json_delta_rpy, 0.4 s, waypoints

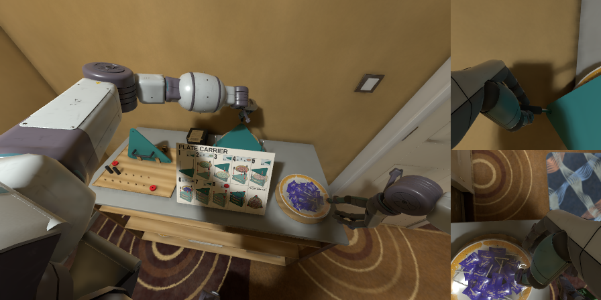R 522 -287 112, 27 65 -71, -26 -66 -70, 48, tips 21 24 153, 30 92 155, 6 93 155. L 875 223 212, 34 43 -84, -85 53 -7, 2, tips 21 -42 153, 24 -74 154, 9 -55 79. Base. Head 22 46. Camera 118 30 709, 65 26 -72, 37 -93 0

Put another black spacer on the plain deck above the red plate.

{"right": {"position": {"x": 0.5, "y": 0.2, "z": 0.1}, "thumb": {"thumb_x": 0.1, "thumb_y": -0.3, "thumb_z": 0.0}, "middle": {"middle_x": -0.2, "middle_y": 0.1, "middle_z": 0.2}}, "left": {"position": {"x": 0.7, "y": -0.1, "z": -29.2}, "rotation": {"roll": 0.0, "pitch": -0.2, "yaw": -0.1}, "grip": 0.00, "thumb": {"thumb_x": 3.0, "thumb_y": -8.0, "thumb_z": -2.0}, "index": {"index_x": 0.9, "index_y": 7.0, "index_z": -2.1}, "middle": {"middle_x": 0.0, "middle_y": -1.0, "middle_z": -1.0}}, "base": {"forward": 0.1, "left": -0.1, "turn_left": 0.0}}
